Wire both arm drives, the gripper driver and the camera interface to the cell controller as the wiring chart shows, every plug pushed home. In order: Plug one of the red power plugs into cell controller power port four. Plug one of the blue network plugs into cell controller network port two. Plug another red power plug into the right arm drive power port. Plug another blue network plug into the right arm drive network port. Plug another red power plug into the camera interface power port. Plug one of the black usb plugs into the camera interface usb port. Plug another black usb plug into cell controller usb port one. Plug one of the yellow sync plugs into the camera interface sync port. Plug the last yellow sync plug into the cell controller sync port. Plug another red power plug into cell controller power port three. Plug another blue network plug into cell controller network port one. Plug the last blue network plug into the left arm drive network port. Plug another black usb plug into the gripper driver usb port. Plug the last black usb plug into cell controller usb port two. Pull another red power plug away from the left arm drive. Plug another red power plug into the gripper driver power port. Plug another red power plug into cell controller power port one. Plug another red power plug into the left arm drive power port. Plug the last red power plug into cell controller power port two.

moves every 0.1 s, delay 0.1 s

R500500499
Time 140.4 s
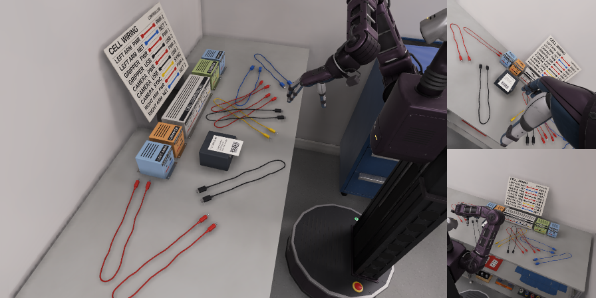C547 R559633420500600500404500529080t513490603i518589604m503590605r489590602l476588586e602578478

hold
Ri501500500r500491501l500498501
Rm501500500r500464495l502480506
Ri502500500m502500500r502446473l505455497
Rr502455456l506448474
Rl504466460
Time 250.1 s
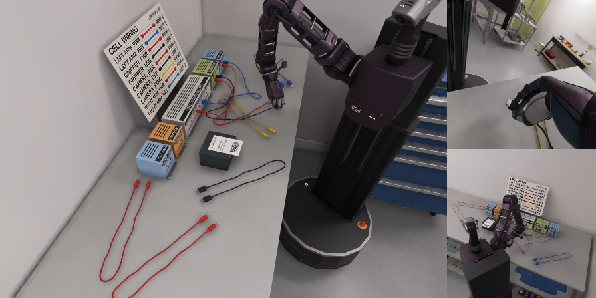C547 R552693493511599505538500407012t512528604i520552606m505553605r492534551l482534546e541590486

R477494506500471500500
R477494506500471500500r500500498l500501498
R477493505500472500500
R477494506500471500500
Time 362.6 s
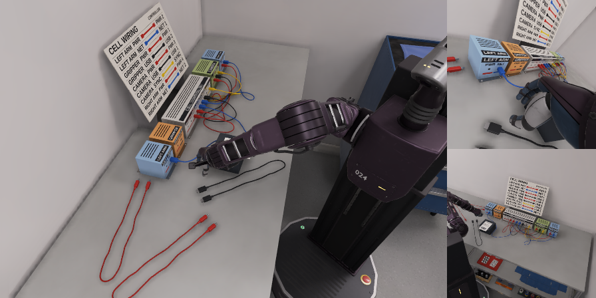C547 R483690399484599496466498594030t512518604i520561606m505561605r491533556l482533550e539599356

R507514494499487496500e497503501
Re495503502
hold
R502498500500500500500
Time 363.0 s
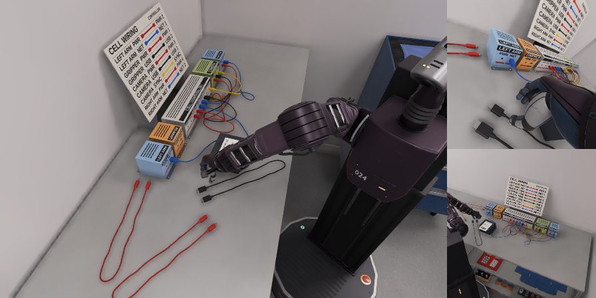C547 R484694397488599494456500590030t512518604i520561606m505561605r491533556l482533550e538600356

R502499500
hold
hold
hold
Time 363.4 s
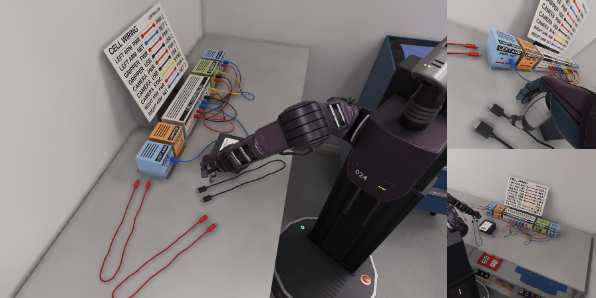C547 R485694397488599494455500590030t512518604i520561606m505561605r491533556l482533550e538600357

R497505497500500501500
R493511495
R491517494e490515499
R491519494e489516500
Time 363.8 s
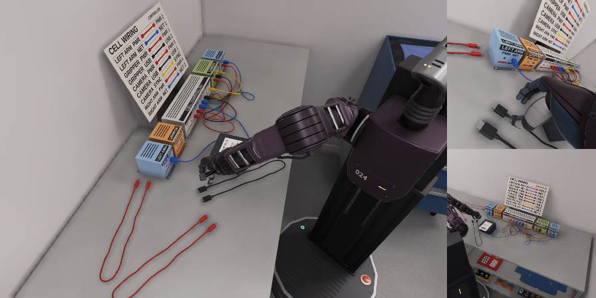C547 R482697396488599494455500590030t512518604i520561606m505561605r491533556l482533550e536603356

R493519495e490516499
R496517497500500501500e492516498
R499513499
R501510500
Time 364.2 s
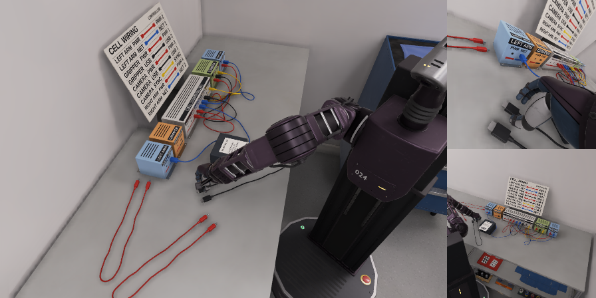C547 R480705394487599494455500589030t512518604i520561606m505561605r491533556l482533550e533609355

R502505500
R502502500
hold
hold
R501501500t500505500i500494500m500495500
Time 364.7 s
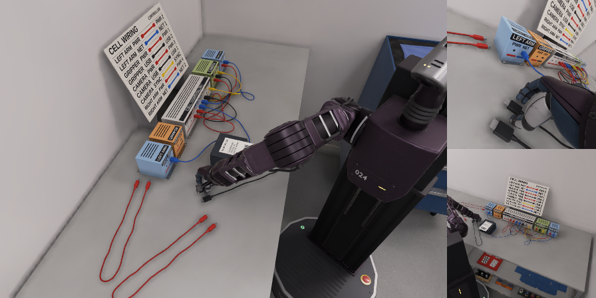C547 R480706395487599494455500590030t512518604i520561606m505561605r491533556l482533550e533611355

R501502500
Ri500494500
Rt500504500i500494500m500495500
Rt500503500i500494500m500495500
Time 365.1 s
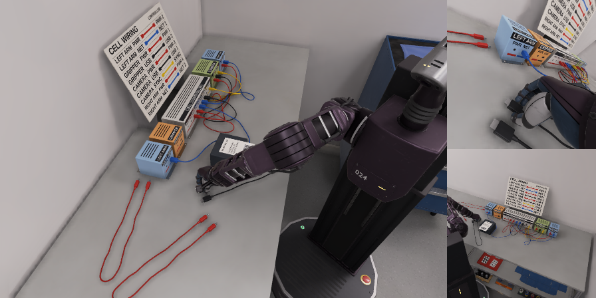C547 R480707395487599494455500590019t512523604i520554606m505556605r491533556l482533550e532612354

Rt500503500i500494500m500495500
Rt500499500i500497499m500495500
Ri499499499m500497500
Rt501506499i499496499m500499499r500500499
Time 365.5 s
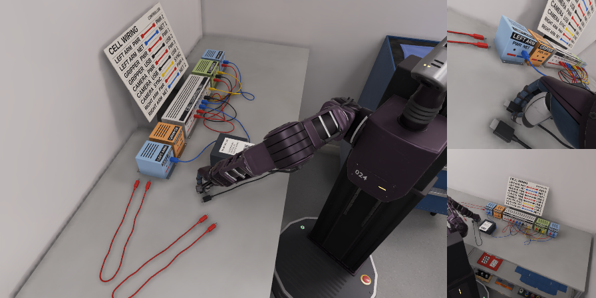C547 R480707395487599494455500590015t512523605i520550605m505551606r491533556l482533550e532612354

Rt501512497i499495499m500498498r500500498l501501498
Rt502516495i499493498m500496497r500500497
Rt502514496
Ri498492497m499494497r500500498l501500498
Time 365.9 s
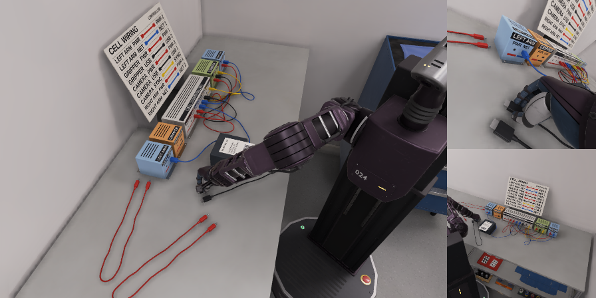C547 R480707395487599494455500590012t512526604i520550606m506551605r491534553l482533548e532612354

R501493500m499494498r500500498
R501481500r500500498l500500498e502479510
R497471503500506500500e499469520
R490469509500515500500r500500498l500500498e494471527
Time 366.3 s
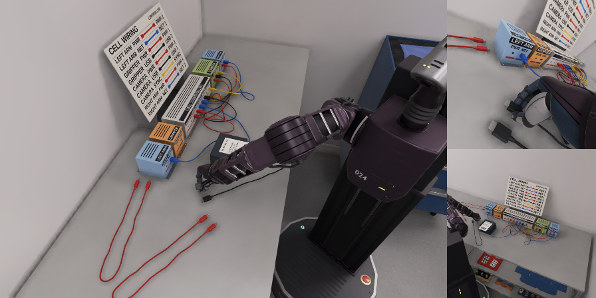C547 R479701395487599494457499590012t512525604i520550606m505551605r492533551l482533546e533605358

R484473514500524500500e488480529
R484482517499527500500e484492528
R486487518499528500500t501513496r500501498l500501498
R489490520500529500500
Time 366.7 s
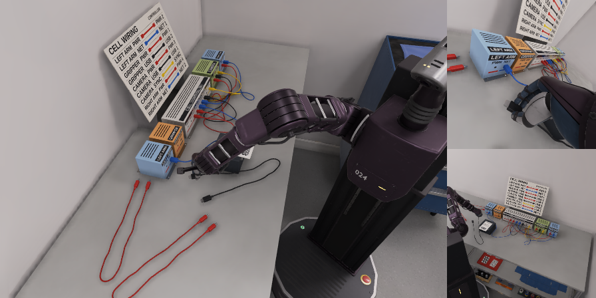C547 R473693401486599498491501600012t512525604i520550605m505551605r492533549l482534544e527600369

R493491522500529500500
R497493523500528500500
R501494526500528500500i499492498r500501499l500501500
R503495529501528500500e486511517
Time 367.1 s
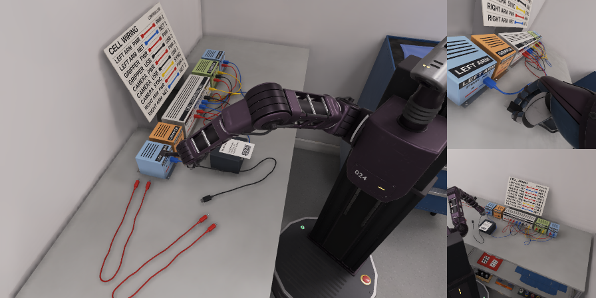C547 R470690411486599504530501595012t512525604i520550606m505551605r492534548l482535543e521603377

R504496536500523500500e488512513
R505498546500513500500e490511511
R507502552500499500500e492504515
R507506553501487500500
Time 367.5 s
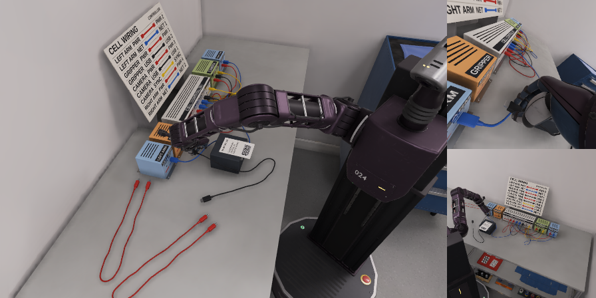C547 R471690428488599506548500588012t512525604i520550606m505551605r492535547l482535543e516606382

R504511544501482500500
R498515531500482501500
R495514517500487501500
R497508506
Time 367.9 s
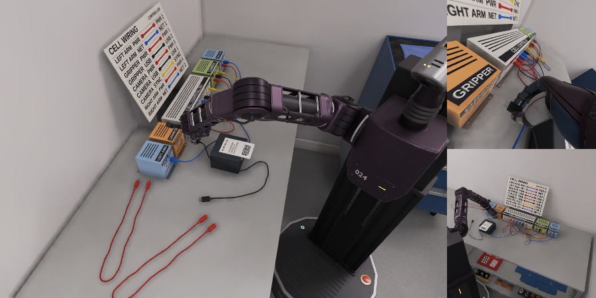C547 R471695441487599503528501596012t512525604i520550606m505550605r492535547l482535543e514607389

hold
hold
hold
hold
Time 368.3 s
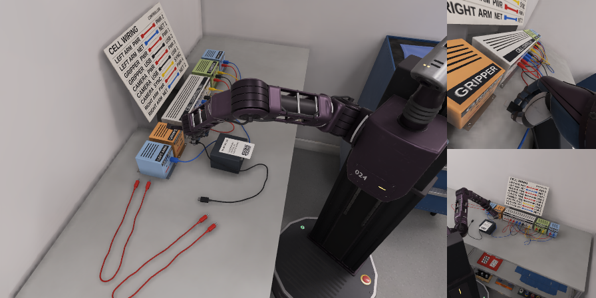C547 R471696442486599503527500596012t513525604i520550606m505550605r492535547l482535543e514608388

hold
R501499500
hold
hold
R497500502502500502500t499514496i499492497m500496499r500501499
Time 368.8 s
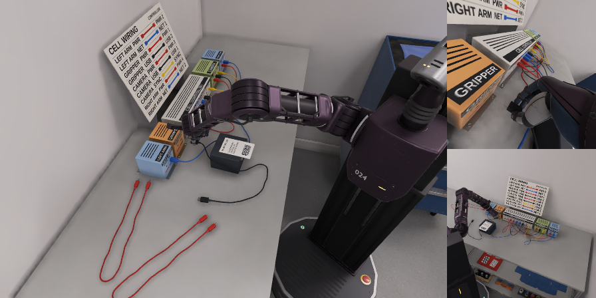C547 R471696442486599504527500596012t513525604i520550606m505550605r492535547l482535543e514608388

R494501503503500504500
R491502503504500504500
R491502503504501504500
R492502503504501504500t502506498i500497499m500495498
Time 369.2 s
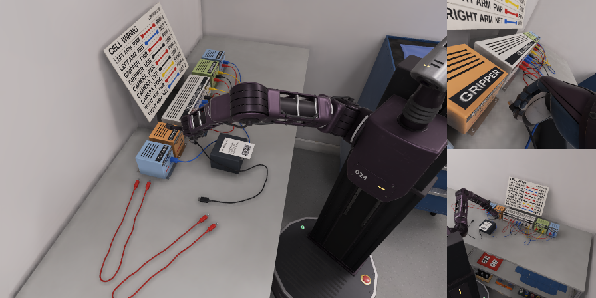C547 R467696443482598507527498596000t511535601i519543604m505547604r492536547l482535543e513612387

R493501503
R496500502501500502500t501496504i501500502m500498502r500498509l501498507
Rt501496503i500500502
Rt500498502i500499501m500498501
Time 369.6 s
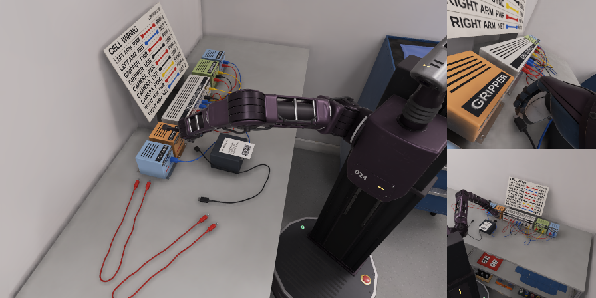C547 R464697444479597510528496596000t512535603i520543605m505545605r492534551l482534546e512614386

Rt500503501i500498500m500497500
R503497499500499500500t500504499i499497499m500498499r499500500
R505495499500498500500t501510497i499494498m500496498r500500498l500500498
R509495498t502513495i498493497m500494497
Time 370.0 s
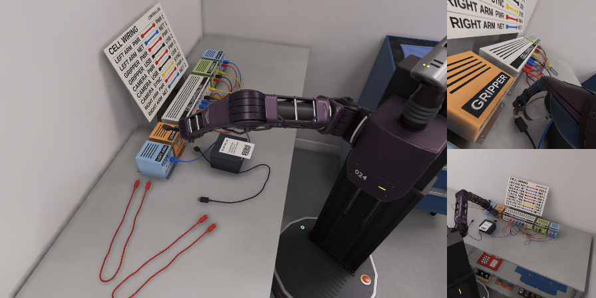C547 R465696444479597510527496596000t512535605i520542605m505543605r491534555l482533550e513613386

R512497497t501505499i500498499m500497499r500500497
R513498496l500500498
R513498496r500500498
R510499497r500501498l500500498
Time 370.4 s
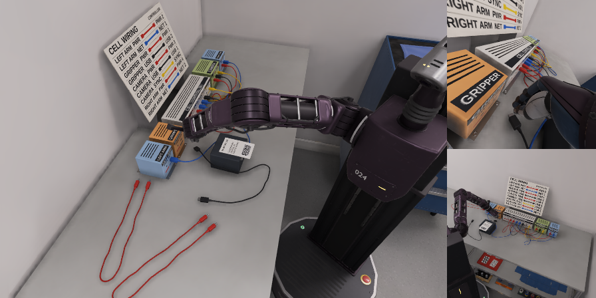C547 R469695443478597510526496596000t513536605i520542605m505542605r492534552l482533547e514610383

Rt500504498m500498499
hold
hold
R501499499
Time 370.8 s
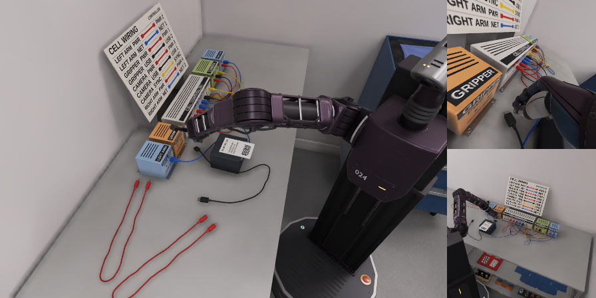C547 R471695442478597510526496596000t513536604i520542605m505542605r492535551l482533546e515610383

hold
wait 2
R507491499t500503499
R512483497499503499500t500497500i500504501m500505500r500500502l500500501
R513480493499509499500t500488500i501512501m500513500r500499504l500500503
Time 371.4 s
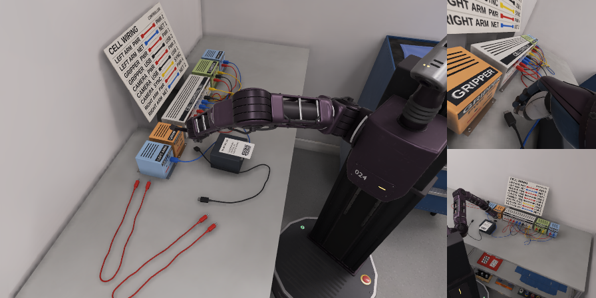C547 R472694442479597510526496596000t513535604i520542605m505542605r492535551l482533546e516607382

R511484491499516499500t500483501i500517501m501517501r500499504
R506492491499521499500t500485500i500511499m500515500l500500503
R502499492499524499500t500491500i499510499m500508500
R500506493498523498500r500500501
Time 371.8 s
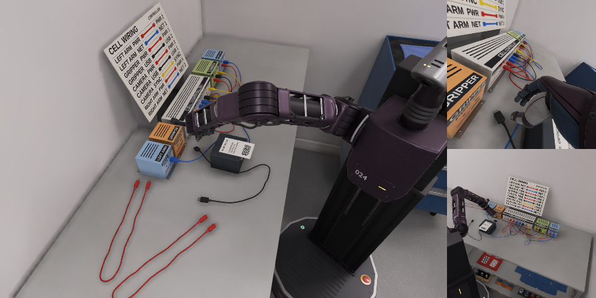C547 R476688439482598513547497588025t513520605i521556605m506559605r492534555l482533549e517606382

R500509495497521498500
R501511497495516498500i500501500
R501511500495511498500
R501507500496505499500
